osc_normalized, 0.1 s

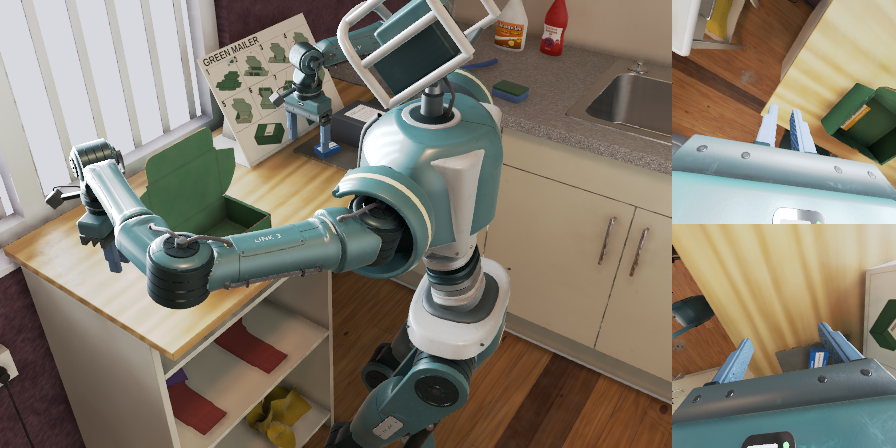R 398 -268 1024, 1 0 -100, 96 -29 0, 91. L 494 323 1060, 0 0 -100, 13 -99 0, 18. Base. Camera -248 1047 1832, 33 -74 -59, -92 -40 -1

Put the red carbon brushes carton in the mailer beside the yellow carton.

[-0.011, -0.184, -0.003, 0.006, 0.003, -0.032, -0.65, 0.000, 0.000, 0.000, 0.000, 0.000, 0.000, 0.66, 0.000, 0.000, 0.000]
